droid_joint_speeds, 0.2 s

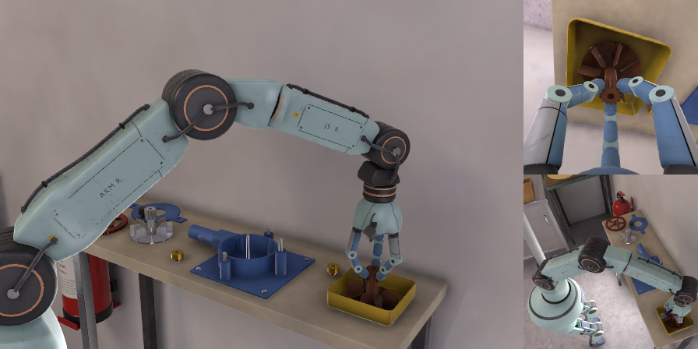R joints 36 40 67 4 68 -112, 497 -358 71, 0 0 -100, 26 96 0, 18, tips 0 -16 146, 15 9 146, -15 8 146. Torso joints 296. Base. Camera -453 -739 606, 78 53 -32, 56 -83 0

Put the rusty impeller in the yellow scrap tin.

[0.00, 0.01, -0.01, 0.00, 0.01, 0.00, 0.86, 0.000, -0.076, 0.031, 0.086, 0.050, 0.040, -0.091, 0.054, 0.046, 0.000, 0.000, 0.000, 0.00]
